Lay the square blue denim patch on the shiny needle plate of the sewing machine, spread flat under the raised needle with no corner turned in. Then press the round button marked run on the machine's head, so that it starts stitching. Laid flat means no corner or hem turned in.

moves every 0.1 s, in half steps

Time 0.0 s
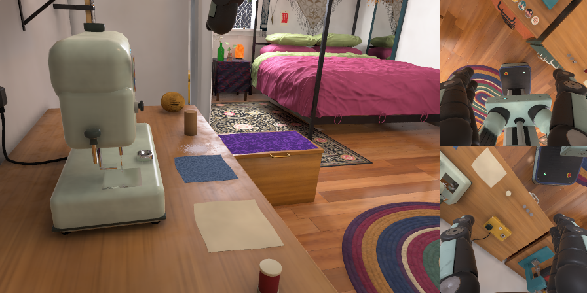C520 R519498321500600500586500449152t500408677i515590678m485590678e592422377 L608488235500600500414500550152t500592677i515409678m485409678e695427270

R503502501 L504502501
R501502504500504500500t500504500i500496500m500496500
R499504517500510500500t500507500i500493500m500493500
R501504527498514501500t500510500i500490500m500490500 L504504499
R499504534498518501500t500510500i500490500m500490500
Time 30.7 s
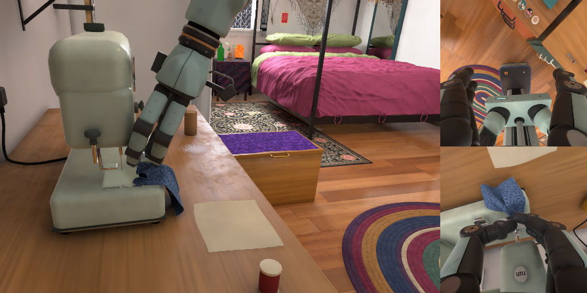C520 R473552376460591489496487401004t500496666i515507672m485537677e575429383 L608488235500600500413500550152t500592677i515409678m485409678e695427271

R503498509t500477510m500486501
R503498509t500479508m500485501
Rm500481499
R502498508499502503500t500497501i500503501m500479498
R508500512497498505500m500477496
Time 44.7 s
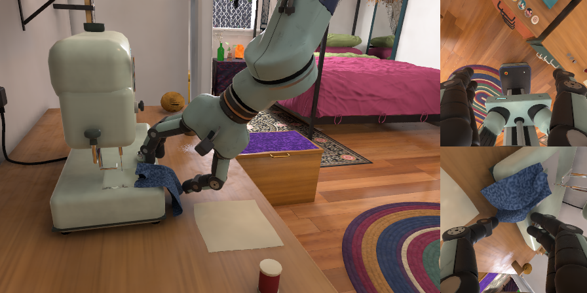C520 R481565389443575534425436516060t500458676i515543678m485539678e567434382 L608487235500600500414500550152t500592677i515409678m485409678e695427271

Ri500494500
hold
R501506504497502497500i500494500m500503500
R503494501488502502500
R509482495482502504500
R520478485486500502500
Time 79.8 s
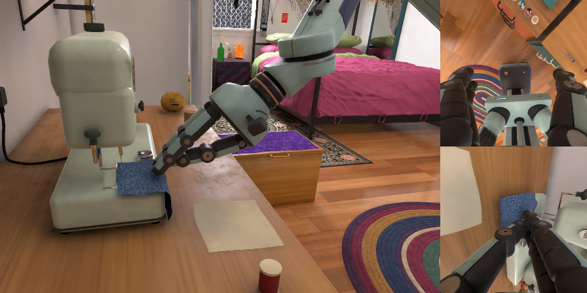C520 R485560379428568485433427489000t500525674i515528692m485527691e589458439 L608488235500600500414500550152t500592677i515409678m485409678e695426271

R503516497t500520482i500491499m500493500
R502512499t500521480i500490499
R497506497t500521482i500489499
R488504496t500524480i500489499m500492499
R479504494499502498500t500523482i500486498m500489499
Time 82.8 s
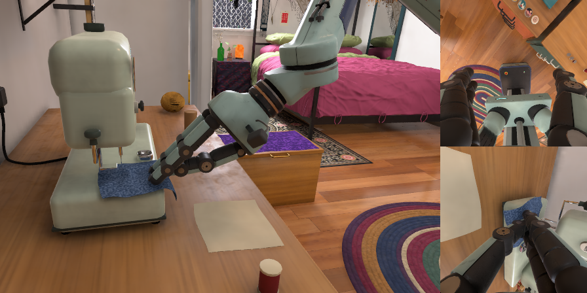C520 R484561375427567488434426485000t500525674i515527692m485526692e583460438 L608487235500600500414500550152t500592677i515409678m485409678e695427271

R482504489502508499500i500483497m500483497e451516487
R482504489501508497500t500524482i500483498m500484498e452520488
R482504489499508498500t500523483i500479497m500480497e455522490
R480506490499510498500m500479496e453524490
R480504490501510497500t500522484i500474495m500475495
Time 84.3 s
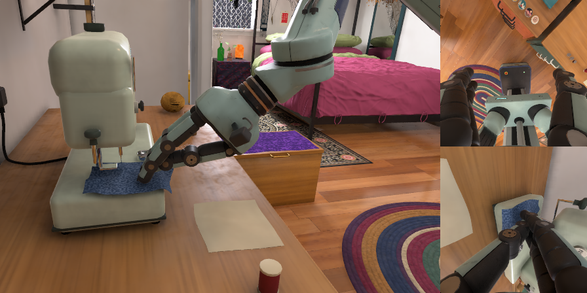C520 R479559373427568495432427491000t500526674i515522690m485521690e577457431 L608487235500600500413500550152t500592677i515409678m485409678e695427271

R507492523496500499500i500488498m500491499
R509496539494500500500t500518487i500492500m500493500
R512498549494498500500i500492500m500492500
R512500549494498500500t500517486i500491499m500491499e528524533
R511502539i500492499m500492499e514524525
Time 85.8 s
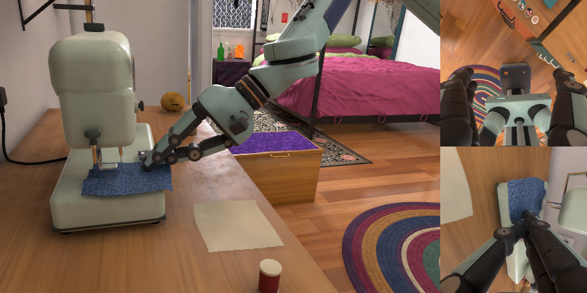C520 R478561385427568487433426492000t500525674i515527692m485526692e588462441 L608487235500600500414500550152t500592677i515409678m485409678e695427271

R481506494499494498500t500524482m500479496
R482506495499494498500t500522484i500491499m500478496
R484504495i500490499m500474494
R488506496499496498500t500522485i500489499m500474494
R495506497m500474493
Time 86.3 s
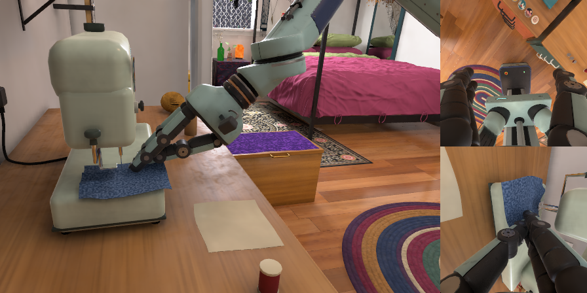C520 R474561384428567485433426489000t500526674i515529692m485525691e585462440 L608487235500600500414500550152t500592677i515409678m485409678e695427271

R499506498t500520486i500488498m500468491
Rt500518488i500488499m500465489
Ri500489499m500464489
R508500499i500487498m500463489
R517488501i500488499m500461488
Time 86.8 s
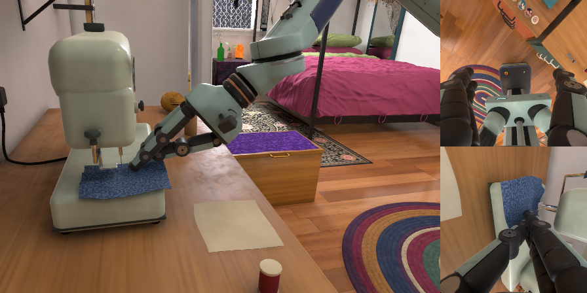C520 R474561384428568484433426489000t500526674i515528692m485523690e586462440 L608488235500600500413500550152t500592677i515409678m485409678e695427271

R520484498i500489499m500460487
R516488492t500520486i500488499m500471492
R518496484502500499500t500518487i500489499m500483497
R523498474504500501500t500520486m500487499e468508494
R529498465504500501500t500518486m500488499e467510494
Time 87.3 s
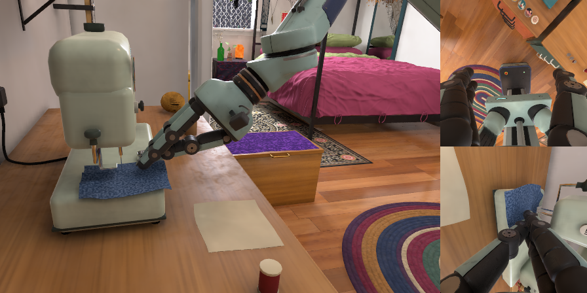C520 R479558381428568485433427488000t500526674i515530692m485527691e588458438 L608487236500600500414500550152t500592677i515409678m485409678e695427271

R530500463504500501500i500489499m500487499e467514494
R524504471t500518485m500489499e467518496
R515504482503502501500t500520483i500489499m500490499
R510506491t500521481i500490499
R505514496
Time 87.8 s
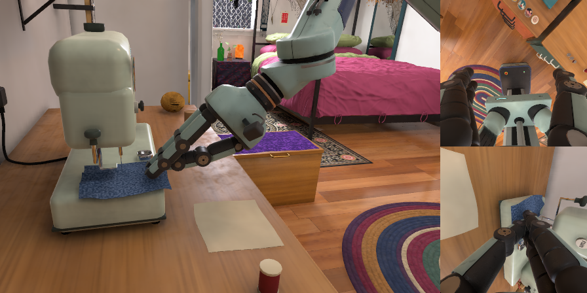C520 R483560376428568488433427487000t500525674i515529692m485527692e584458437 L608487235500600500414500550152t500592677i515409678m485409678e695427271

R504516499t500521481m500491499
R504512499t500521479
R499506496t500523480i500490499m500491499
R489504493502502499500t500524480i500487499m500488499
R484504490501504497500t500523482i500485498m500486498
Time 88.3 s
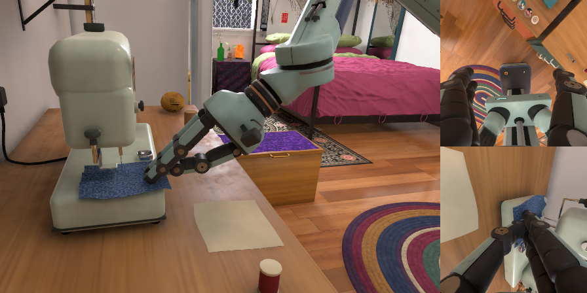C520 R482561375427568489434426487000t500524673i515527692m485526692e582460438 L608487236500600500414500550152t500592677i515409678m485409678e695427271

R482504489499506498500t500525481i500481497m500484498
R482504489i500482497m500482497
R482504489499504498500t500520486i500480497m500480497
R487504492i500478496m500477496
Ri500476495m500476495
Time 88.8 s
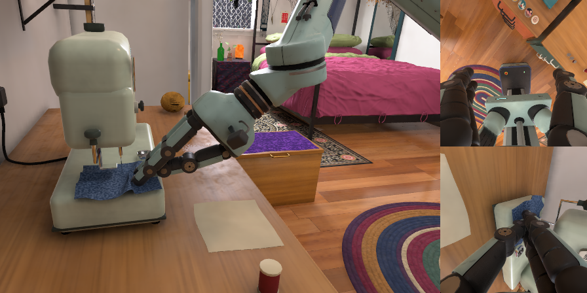C520 R478561373427568491433426490000t500524675i515526692m485525691e577460435 L608487235500600500414500550152t500592677i515409678m485409678e695427271

Rt500520486i500473494m500475494
Rt500520487i500472493m500473493
Rt500519487i500473493m500474493
Ri500471492m500468490
R508506499t500516489i500468491m500465489
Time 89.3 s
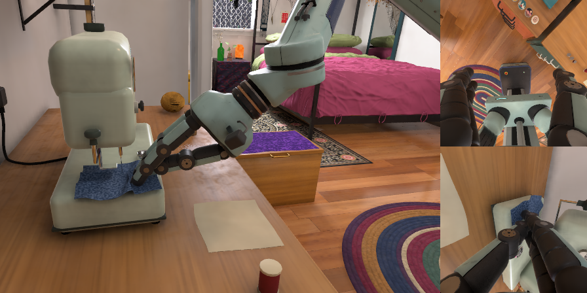C520 R477561373427567491433426489000t500526674i515525691m485524690e576461435 L608487235500600500413500550152t500592677i515409678m485409678e695427271

R513506502t500516489i500467490m500464489
R518506503i500466490m500463488
R520502502i500464489m500461487
R515492501i500463488m500460487
R510482499499500498500i500462488m500459486e497498497
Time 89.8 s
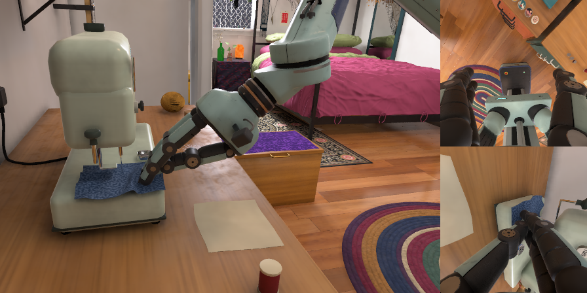C520 R480560373427568491433427489000t500525675i515522690m485521690e578459435 L608488235500600500414500550152t500592677i515409678m485409678e695427271

R504476488495498504500i500470492m500462487e499510509
R497478478492494507500i500488498m500481496e492532521
R485490473492490507500i500492499m500487498
R473500475492490507500i500493500m500489499
R470510480494492506500t500516488i500493500m500488499
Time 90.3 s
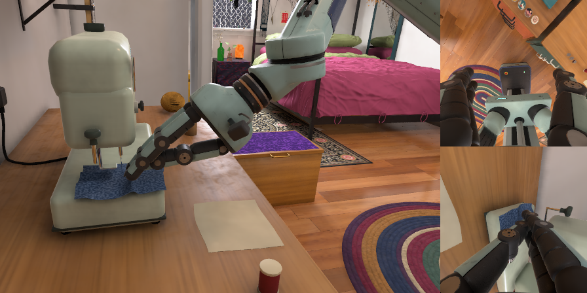C520 R476557368425564483437423490000t500526674i515526691m485525691e579463438 L608487235500600500414500550152t500592677i515409678m485409678e695427271

R473514488496496506500t500515488m500487499
R483520493497498503500t500515487i500487498m500494499
R494522496t500517485i500485498m500491499
R501520497t500519484i500487498
R502514499t500519484i500490499
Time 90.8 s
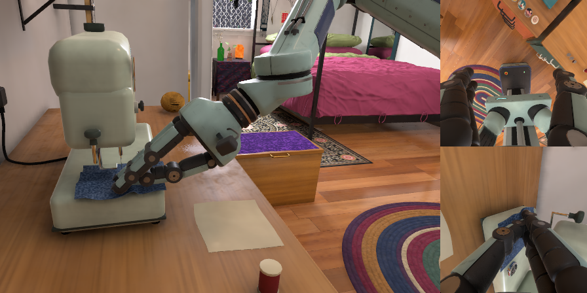C520 R472562367424561479439421491000t500524674i515526691m485526692e574472441 L608487235500600500414500550152t500592677i515409678m485409678e695427271

R500508500t500524481i500489499m500491499
R495506497500500500500t500521484m500488498
R491506499i500485498m500486497
R489506497500500500500t500520486m500484497
R489508497498502501500t500520485m500486498
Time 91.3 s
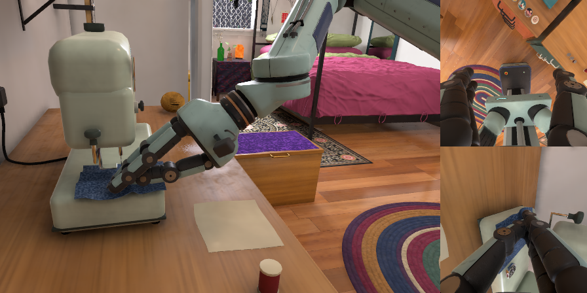C520 R470562366423560479441420490000t500525674i515527692m485524691e573474442 L608487235500600500414500550152t500592677i515409678m485409678e695427271

R489508497m500478496e477528501
Rt500519487m500476495e480520498
hold
Ri500484497m500473493
Rt500519487m500473492
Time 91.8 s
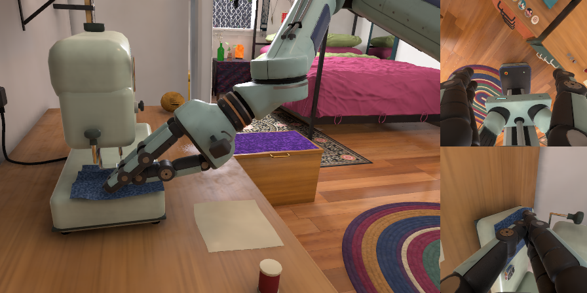C520 R469562366422559479441420491000t500525675i515528692m485523691e572475441 L608487235500600500414500550152t500592677i515409678m485409678e695427271

R502506499m500472492
R509496501501500496500t500518488m500473493
R516484505502500493500m500472492
R532478508503502491500m500471492
R544480511505504490500t500517489m500482496
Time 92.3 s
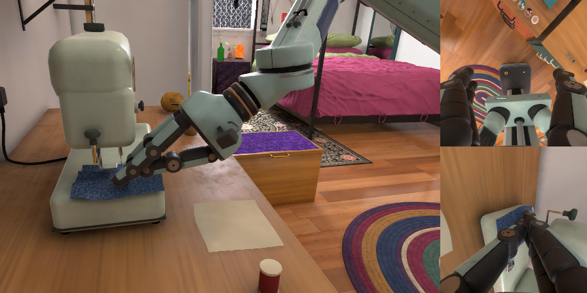C520 R473559368424563481438422490000t500524675i515528692m485521690e575469440 L608487235500600500414500550152t500592677i515409678m485409678e695427271

R542488518504504492500t500518488m500492499
R533492529503504495500t500517488i500484497m500495500e519484500
R517496545503502497500t500517487i500484496m500495500
R501498554504500499500t500516488
R489500556504500501500t500516488m500494499
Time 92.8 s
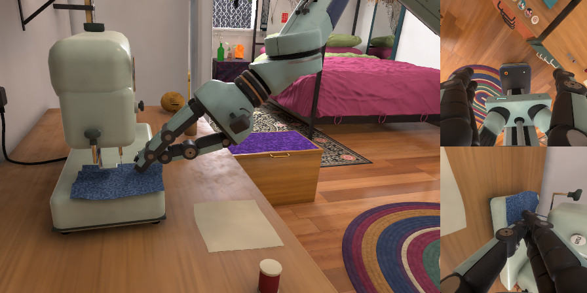C520 R477557378426566485435425489000t500526674i515525691m485527692e585460439 L608488235500600500414500550152t500592677i515409678m485409678e695427271

R483502550504500501500t500517486i500493498m500492499
R475504533503500503500i500492499m500493499
R469506514499500504500t500516486m500496500e461538509
R469510502499498504500t500516485i500492500
R471512495499498504500t500516484i500493500
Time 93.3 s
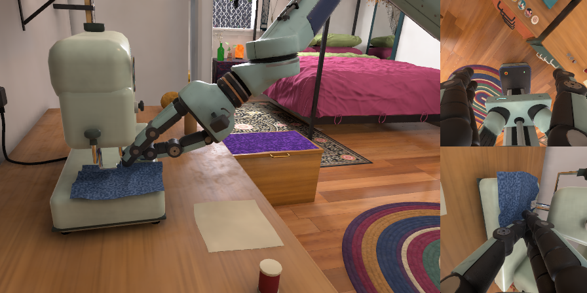C520 R469559384425564485437423487000t500525673i515526691m485527692e584463441 L608487235500600500414500550152t500592677i515409678m485409678e695427271

R484516495500498506500t500517483i500494500m500494499
R495518497t500521480m500494499e471570528
R504516499499500503500t500519482i500491499e477564525
R503510497t500523480i500488498e478552518
R497508497500504500500t500522483i500487498m500494499e472542509
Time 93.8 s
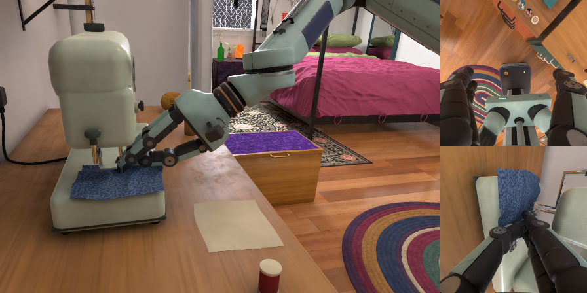C520 R467562384422561484440421487000t500524673i515526691m485525691e582473446 L608487235500600500414500550152t500592677i515409678m485409678e695427271

R493508498498508501500i500487498m500491499e466534500
R489508499498508501500t500523483i500491499m500489499e463528495
R489506499500508500500t500522484i500490499m500486498e463528495
R487506500500510500500t500524482i500487498m500479497e463530497
R489506499500508500500t500522483i500485498m500475495
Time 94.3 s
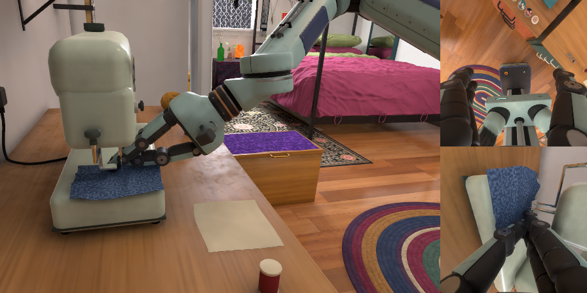C520 R464562384420560490441420492000t500525674i515528692m485526691e578476446 L608488235500600500414500550152t500592677i515409678m485409678e695427271

R494506500t500523482m500473494
Rt500522484i500486498m500472493
Ri500483497m500471493
Ri500480496m500471492
R498504501t500521485i500479496m500468491
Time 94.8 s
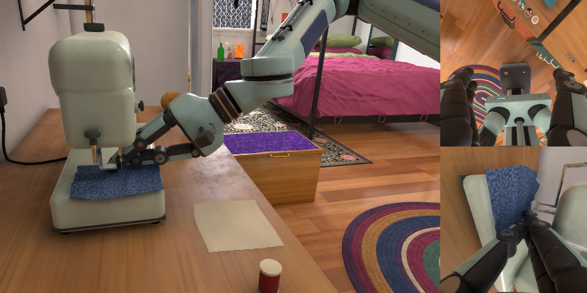C520 R464562384419558490442419492000t500526674i515526691m485525691e578478446 L608487235500600500414500550152t500592677i515409678m485409678e695427271

R504498501t500522485m500465490
R511492503t500521485i500478495m500463489
R521484501t500518487i500477495m500462489
R532480500499502492500t500518488i500476494m500462488
R547478501499504492500t500520486i500486497m500478495
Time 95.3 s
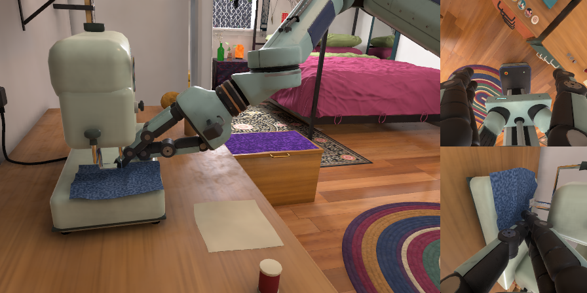C520 R468559384421560491440420493000t500526674i515524691m485521690e581474446 L608487235500600500414500550152t500592677i515409678m485409678e695427271

R562474503501506491500t500519487i500491499m500487498
R572460502500506494500t500518487i500492500m500489499e535450484
R571448498500504494500t500517487m500488499e544444479
R561436495501504496500t500517486i500491499m500487498e544446475
R546428491499506498500t500518485i500488499m500488499e537452473
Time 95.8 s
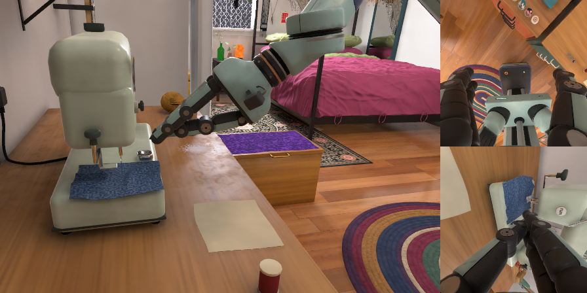C520 R485547385424564495436424495000t500525674i515528692m485527692e596457440 L608487235500600500414500550152t500592677i515409678m485409678e695427271

R529430486499506503500t500520483i500488499m500486498e522464478
R514440485499504504500t500520482i500490499
R501458489499502504500t500521481i500487498m500487498
R494474494499500504500
R496486495t500523479m500488499
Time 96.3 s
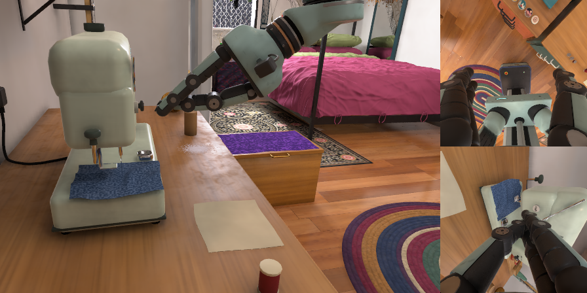C520 R486535382422562497438422497000t500524674i515525691m485526691e603449436 L608488235500600500414500550152t500592677i515409678m485409678e695427271

R501494496499500503500t500519482i500493499m500489499
Rt500519481i500490499
Rt500520480i500490499
Rt500523478i500493499
Rt500522480i500490499m500492499
hold
R506500498
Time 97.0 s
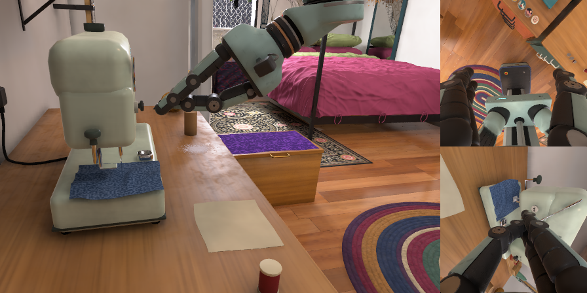C520 R486535382421562496439421497000t500522673i515525691m485524691e603449436 L608487235500600500414500550152t500592677i515409678m485409678e695426271

Rt500523479
Rt500522480
R503498497t500523479
Rt500522480
R494496496t500523479
R480492492t500522480
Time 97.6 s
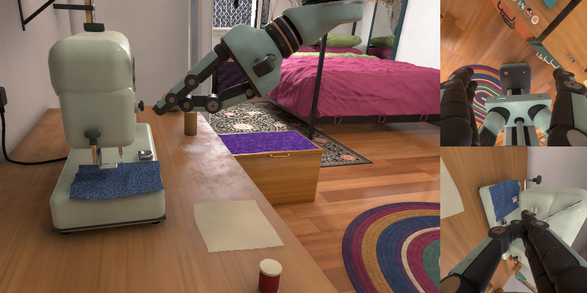C520 R485535382421562496439421497000t500522673i515525691m485524691e603449436 L608487235500600500414500550152t500592677i515409678m485409678e695426271

R473492490t500523479
R479496492t500522480
R485498494t500523479
R487498494t500522480
R492498494t500523479i500491499
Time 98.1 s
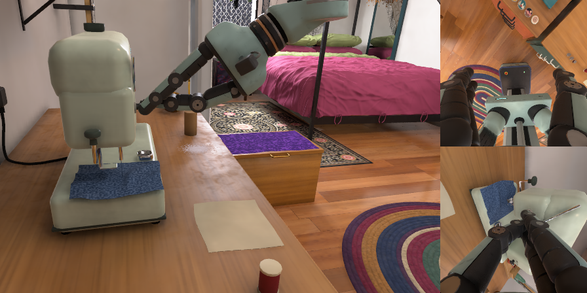C520 R479535380421562496438421497000t500522673i515524691m485523691e597448434 L608487236500600500414500550152t500592677i515409678m485409678e695426271

Rt500522480
Rt500523479
R497498499t500523480
Rt500524479
Rt500523480
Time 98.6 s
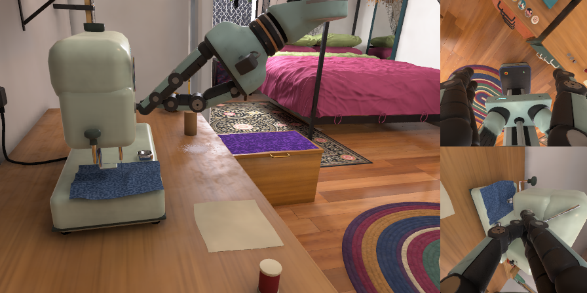C520 R479535380421562496438421497000t500522673i515523691m485523691e597448434 L608487235500600500414500550152t500592677i515409678m485409678e695426271

Rt500523479
R499498496t500523480
Rt500523479
Rt500523480
Rt500523479
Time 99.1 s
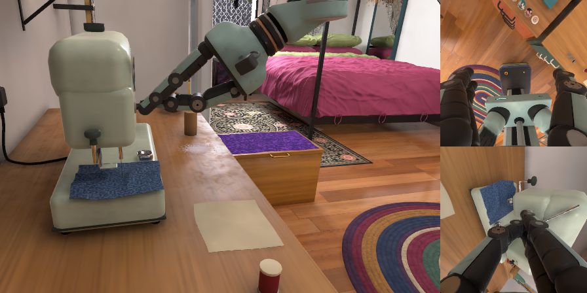C520 R479535380421562496438421497000t500522673i515523691m485523691e597448434 L608487235500600500414500550152t500592677i515409678m485409678e695426271

Rt500523480
Rt500523479
Rt500523480
Rt500523479
Rt500523480
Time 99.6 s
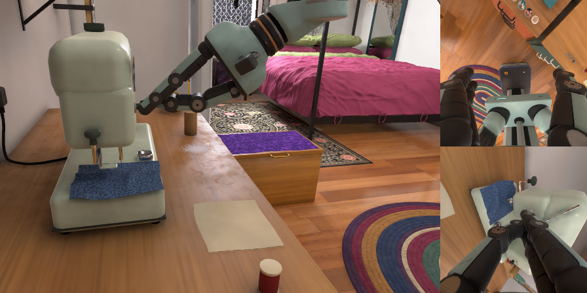C520 R479535380421562496438421497000t500522673i515523691m485523691e597448434 L608487235500600500414500550152t500592677i515409678m485409678e695426271

Rt500523479
Rt500523480
Rt500523479
Rt500523480
Rt500523479
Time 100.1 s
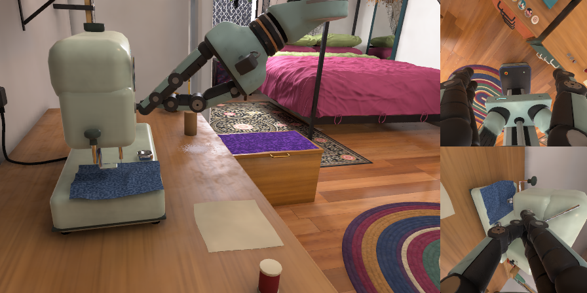C520 R479535380421562496438421497000t500522673i515523691m485523691e597448434 L608487235500600500414500550152t500592677i515409678m485409678e695426271

Rt500523480
Rt500523479
Rt500523480
Rt500523479
Rt500523480
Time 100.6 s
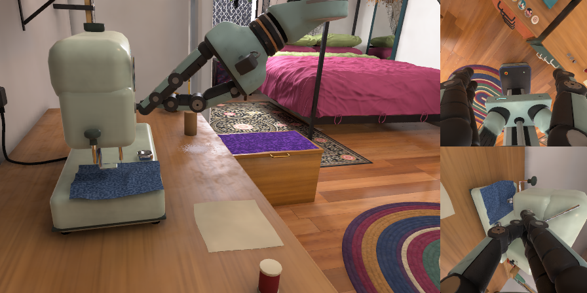C520 R479535380421562496438421497000t500522673i515523691m485523691e597448434 L608487235500600500414500550152t500592677i515409678m485409678e695426271

Rt500523479
Rt500523480
Rt500523479
Rt500523480
Rt500523479
